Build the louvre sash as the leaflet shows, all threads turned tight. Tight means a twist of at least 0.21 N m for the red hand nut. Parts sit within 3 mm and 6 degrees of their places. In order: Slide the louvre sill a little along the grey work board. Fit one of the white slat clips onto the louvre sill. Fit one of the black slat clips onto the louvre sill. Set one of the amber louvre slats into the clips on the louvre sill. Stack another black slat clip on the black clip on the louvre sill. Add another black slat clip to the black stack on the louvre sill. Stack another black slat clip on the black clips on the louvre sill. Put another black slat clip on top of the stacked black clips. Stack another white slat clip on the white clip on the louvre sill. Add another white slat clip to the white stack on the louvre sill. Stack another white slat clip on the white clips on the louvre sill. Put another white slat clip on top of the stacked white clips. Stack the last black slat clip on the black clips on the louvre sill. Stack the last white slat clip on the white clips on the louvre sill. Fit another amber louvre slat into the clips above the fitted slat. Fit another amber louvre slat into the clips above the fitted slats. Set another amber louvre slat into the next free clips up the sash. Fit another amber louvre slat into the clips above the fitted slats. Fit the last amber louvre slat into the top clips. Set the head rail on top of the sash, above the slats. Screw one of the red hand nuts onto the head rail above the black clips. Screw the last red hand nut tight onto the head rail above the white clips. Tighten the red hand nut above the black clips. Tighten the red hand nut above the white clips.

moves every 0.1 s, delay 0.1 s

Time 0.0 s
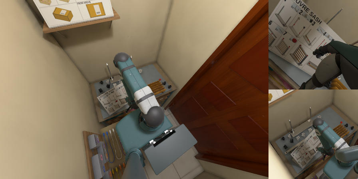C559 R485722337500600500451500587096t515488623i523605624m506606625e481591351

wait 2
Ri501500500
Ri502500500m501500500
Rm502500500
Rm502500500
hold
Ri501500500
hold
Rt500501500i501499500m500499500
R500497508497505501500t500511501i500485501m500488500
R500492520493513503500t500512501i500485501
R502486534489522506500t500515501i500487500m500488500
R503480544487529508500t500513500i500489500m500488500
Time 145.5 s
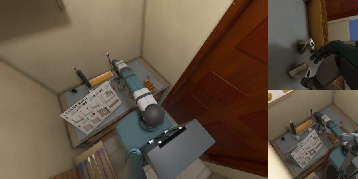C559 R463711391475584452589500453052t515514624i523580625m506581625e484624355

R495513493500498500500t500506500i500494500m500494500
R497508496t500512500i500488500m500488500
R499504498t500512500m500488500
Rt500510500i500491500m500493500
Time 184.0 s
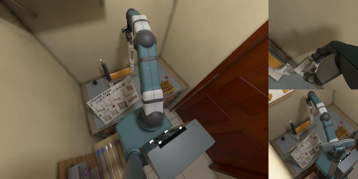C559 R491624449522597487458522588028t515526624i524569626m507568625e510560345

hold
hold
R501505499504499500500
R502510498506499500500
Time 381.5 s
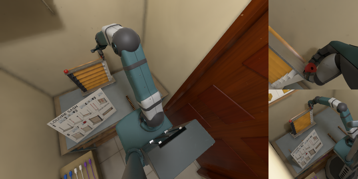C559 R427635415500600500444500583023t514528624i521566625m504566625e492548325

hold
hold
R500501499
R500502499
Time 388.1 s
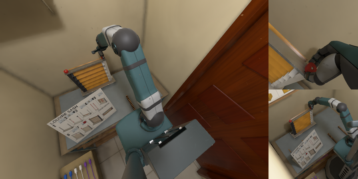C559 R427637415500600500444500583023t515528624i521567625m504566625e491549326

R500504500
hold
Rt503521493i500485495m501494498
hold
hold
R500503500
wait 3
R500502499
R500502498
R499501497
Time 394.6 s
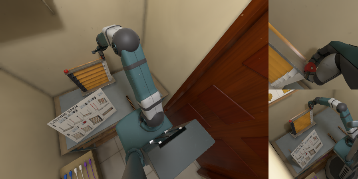C559 R428637415500600500445500583023t516528624i522567625m504565625e491549326

R501503500
hold
R502502499t500520493m501494498
R502501498
R502501497
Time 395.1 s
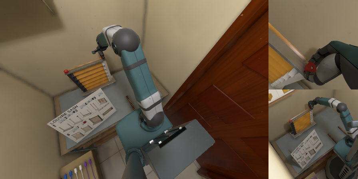C559 R428637415500600500445500583023t516529623i522567625m504566625e492549326

R502500497
R501500499
R500501500
R500502499
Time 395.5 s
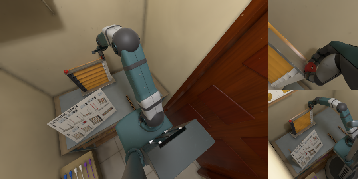C559 R428637415500600500445500583023t515529623i522567625m505566625e492549325

R500503499
hold
R501503499
R500502498
hold
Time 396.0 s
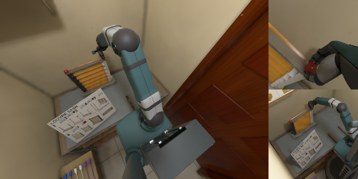C559 R427637415500600501445499583023t515529623i522567625m505566625e491549326

R499502498
R499502499
hold
R499503499
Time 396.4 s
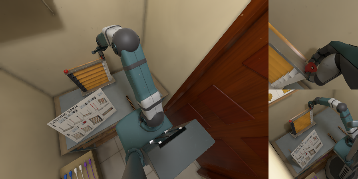C559 R427637415500600500445500583023t514529623i522567625m505567625e491549326

hold
R499502498
hold
R499502499t504519494
R499502500
R499503500
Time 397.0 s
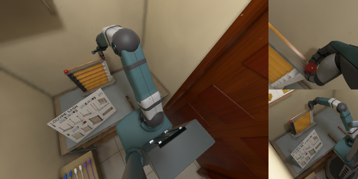C559 R427637415500600500445500583023t514529623i522567625m505566625e491549326

hold
R499503499
R497502498
R498501499
R499502499
R500503500
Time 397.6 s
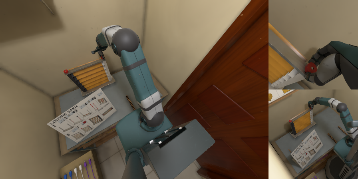C559 R427637415500600500444500583023t514528623i522566625m504566625e491549326

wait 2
R499503499t505520494
R498502499
R497501499
R498502499
R500503499
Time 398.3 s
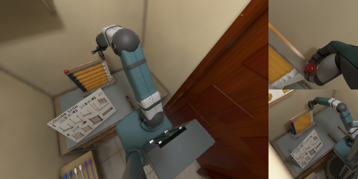C559 R427637415500600500444500583023t514528624i522566625m505566625e491549326

R500503500
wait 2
R499503499
R497501499
hold
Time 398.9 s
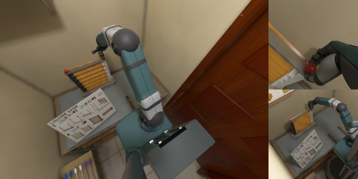C559 R427637415500600500444500583023t514528624i522566625m505566625e491549326

R499502500
R500503500t506521493
hold
R499504500
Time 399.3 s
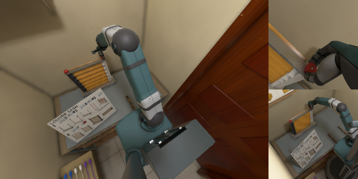C559 R427637415500600500444500583023t514528624i522566625m505566625e491549326

R499504500
hold
hold
R501502501494518512500t505520494i498486496
R503502501489536525500t505518495i498488496m500495498
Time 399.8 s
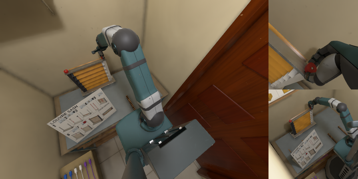C559 R427637415500600500444500583023t515528624i522566625m505565625e491549326

R504502500489543534500t505516496i499489497m500496499
R505503499493539535500t504512497i500492498m500497499
R503502499497525525500t501504499i500497499m500499500
R500502499499508509500t500499500i500501500m500501501
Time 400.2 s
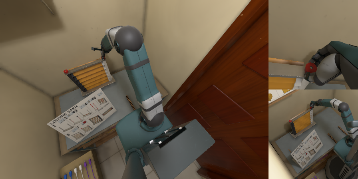C559 R427637415459591498494499600024t515527624i521566625m504565624e494546323

R496501501501488488500t500497500i500503500m500503501
R494501502503471472500t500495500i500505500m501505501
R500502505507461465500t500492500i500508499m501510500
R506503509510460467500i500506500m500510500
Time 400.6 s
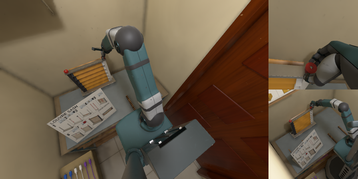C559 R427638416468595496483499599030t515524624i521569625m504568625e493547325

R502501515508473480500t500496500m500506500
R493500517504488492500m499501500
R487500504501496499500
R485500489500497500500
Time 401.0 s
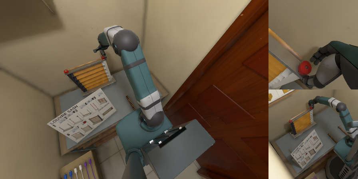C559 R429638421501600500447501584044t514518624i521576625m504577625e490552330

R480500486500497501500t504503501
R477500488500497501500t507505501
R490500478500497501500t507508501
R509500467t505509500
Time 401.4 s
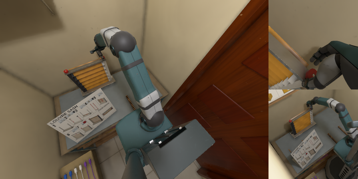C559 R421639416501600500442501581046t515515625i521576625m504576625e488551327

R521498481500501501500t502504500
R522500504499504500500t499500500
R524502518499506500500t498498500m500496500
R528502517499506500500m499493500
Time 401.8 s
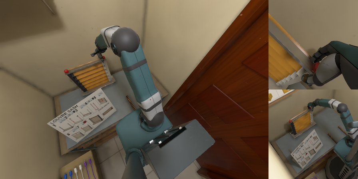C559 R427638411500600500443500582043t517521625i521576625m505581626e492547324

R511499523m500494500
R488499529500501500500i499495500
R478501517500498500500i500497500m500500499
R481501495500497500500i500499500m500501500
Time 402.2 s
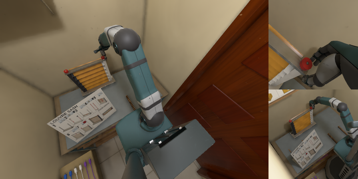C559 R429638420500600500447500585041t516519625i521576626m504574626e491551329

R481499486501496500500
R478499488501496500500t506505499m500501500
R490501479500497500500t507507499
R508500468t504508499
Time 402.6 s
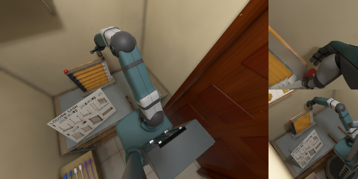C559 R422638417501600500442501582047t513513625i521575626m504575625e488553329

R521498480500501501500t501503500
R523500503500504500500t499500500
R524502516499505500500t498498501m500496500
R526502517499505500500m499492499
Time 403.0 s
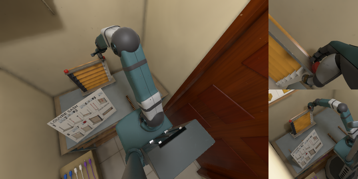C559 R427638411500600501443500582044t517520624i521575626m505582626e492547324

R510499523m499493499
R489499529i499495499
R479501516500498500500m500500499
R481502495500497500500i500499500m500502500
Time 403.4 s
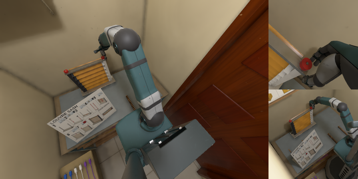C559 R429638420500600500447500585041t515518625i521575626m504573625e491551329

R481499486500496500500t503504499i500501500
R478499488500496500500t507505499
R490500479500497500500t507507499
R508500467t505508499
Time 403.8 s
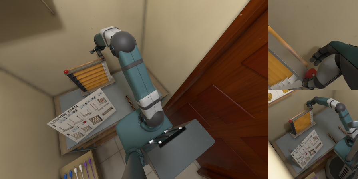C559 R421639416501600499442501581045t514515624i521575625m504575625e488552327

R521498480500501501500t501503500
R523501503500504500500t499499501m501498500
R524502517499505500500
R527502517499505500500m499492499
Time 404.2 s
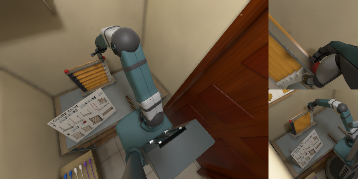C559 R427638411500600500443500582044t517520624i521576625m505582626e492547324

R511499523m499493499
R489499530i499494500
R479501517500498500500m500499500
R481502495500497500500i500499500m500502500
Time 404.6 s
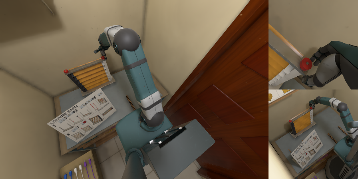C559 R429638420500600500447500585042t516518625i521576625m504573625e491551329

R481499486500496500500
R478499488500496500500t506506500
R490500479500497500500t506507499i500501500
R508500467t504508499
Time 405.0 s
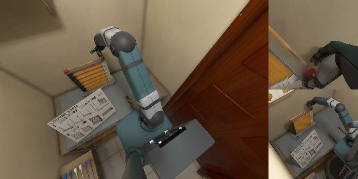C559 R422638417501600499443501582047t513513625i521575625m504575625e488553329

R521498480501501501500
R523501503500504500500t499499500
R524502517499505500500
R527502517499505500500m499492499
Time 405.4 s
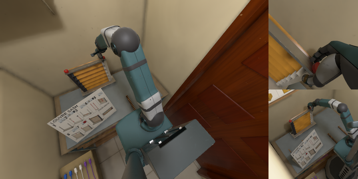C559 R427638411500600500443500582044t517520624i521576625m505582626e492547324

R511499523i500498500m500493499
R489499530i499494500m500497500
R479501517500499500500m501500500
R481502495500497500500i500499500m500502500
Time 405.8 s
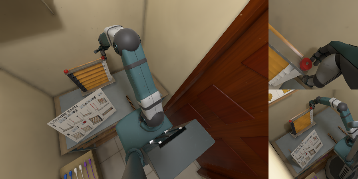C559 R429638420500600500447500585041t515519624i521576626m504573625e491551329

R481499486500496500500
R478499488500496500500t506505501i500501500
R490501479500497500500t507507500
R508500467t505508500
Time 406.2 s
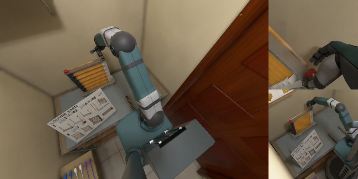C559 R422638417501600499443501582047t513513624i521575626m504575625e488553329

R521498480501501501500t502504500
R523500503500503500500t499500500
R525502516499505499500t498498500i500496499m500494499
R525502514499505499500
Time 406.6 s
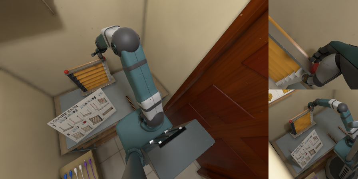C559 R427638411500600501443499582044t517520624i521576626m504582626e492547324

R512500511m500494499
R495500511500500500500m500498500
R489501509i500494500
Ri500498500m500501500
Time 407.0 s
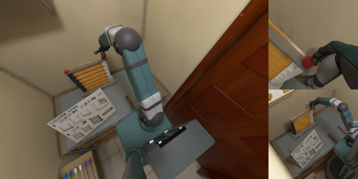C559 R431638416500600500446500584042t515519624i521576625m504574625e492549326

Ri500500501
R501499500i500501500m500501500
hold
R502500502500501500500
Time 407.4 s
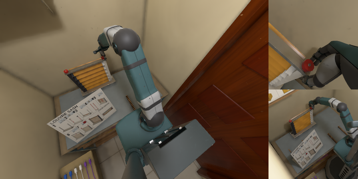C559 R430639417500600500446500584042t515518624i521575626m504575625e491550327

R505499505
R500499512500501500500
R491500516
R487501505500499500500
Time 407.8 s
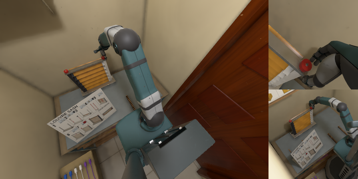C559 R430638419500600500447500585042t515518624i521575625m504575625e491551329

R486500489500497500500
R481500485500496500500t503505500
R477500488500496500500t505505500
R490500479500497500500t506507500
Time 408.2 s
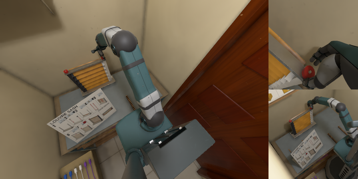C559 R424638418501600499444501583047t511513624i521575625m504575625e488552329

R508500467t504509499
R520499480500501501500t501503500
R522501503500503500500t499499500
R524502517499505499500
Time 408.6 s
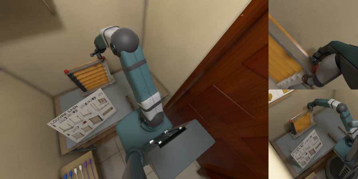C559 R425638409500600500442500582043t517521624i521576625m504580626e491547324

R528501517499506500500m499492499
R511500523m499493499
R489500530500501500500i499494500m500498500
R479501517500498499500
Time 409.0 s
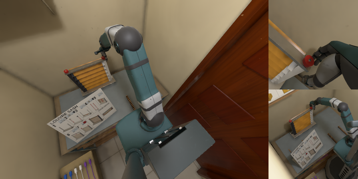C559 R432638416500600500447500585043t515519624i521577625m504574625e492548326

R481501495500496499500i500499500m500502500
R481499486501496500500
R478500488501496501500t506505500i500501500m500501500
R490501479t507507500
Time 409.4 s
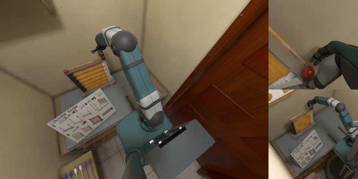C559 R424638418501600499444501583047t510513624i521574625m504575625e488552329

R508500467500498500500t505508500
R520498480500501500500t502505500
R523500503499504500500t499500500
R525502516499506500500t498498500i500496500m500494499
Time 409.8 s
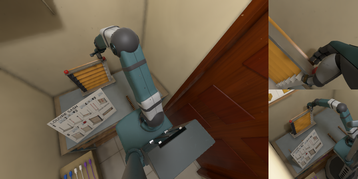C559 R425638410500600500442500581045t517520624i521579626m504581626e491547323

R526502516499505499500m500491498
R510500522m500494499
R488500529i499494499m500498499
R478501517500499500500m500501500
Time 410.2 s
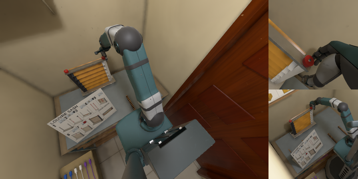C559 R432638416500600500447501585043t516519624i522577626m504575625e493549327

R481501495500497500500
R481499486501496500500t503504500i500501500
R478499488501496501500t506506500
R490501479501497500500t506507500
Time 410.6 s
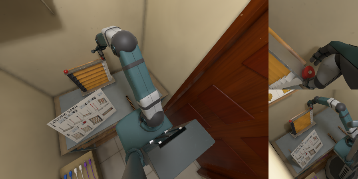C559 R424638418501600499444501583047t511513624i521574625m504575625e488552329

R508500467500498500500t505508499
R521498480500501500500t502504500
R523500504500504500500t499500500
R525503516499505500500t498498500i500497500m500494499
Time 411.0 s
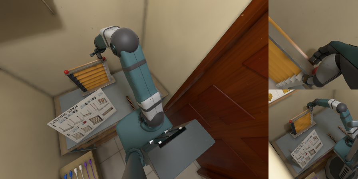C559 R425638410500600500442500581044t517520624i521578625m504580626e491547323

R525502516499505500500i500499500m499492499
R510499522m500494499
R489500529i499494500m500498500
R479501517500498500500m500501500
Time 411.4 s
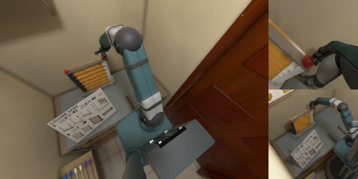C559 R432638416500600500447500585043t515519624i521577625m504575625e493548326

R481502495500497500500i500499500
R481499486500496500500
R478499488500496500500t506505501i500501500
R490500479500497500500t507507500
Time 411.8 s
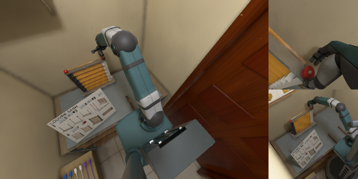C559 R424639418501600499444501583047t511513624i521574625m504575625e488552329

R508500467t505508500
R521498480501501501500t502504500
R523501503500504500500t499500500
R524502517499505500500t498498500m500495499
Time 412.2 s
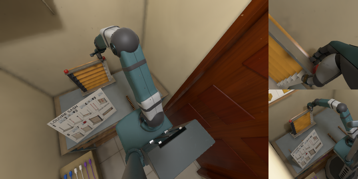C559 R425638409500600500442500581043t517520624i521576626m504580626e491547324

R527502515499505500500m499492499
R514500512m499493499
R494500511501498498500t499500500i499498499m500499500
R482502505506484492500t500506499i499496499m500499499
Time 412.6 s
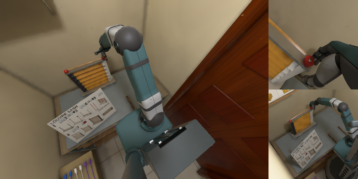C559 R432638415500600500447500585044t516519624i522580626m504575625e493548325

R482504496513471485500t499500500i500498500m500501500
R490502491519465483500t500499500
R497501492520467484500t500504500i500495500m500495500
R499501495513479490500t500511500i500488500m500489500
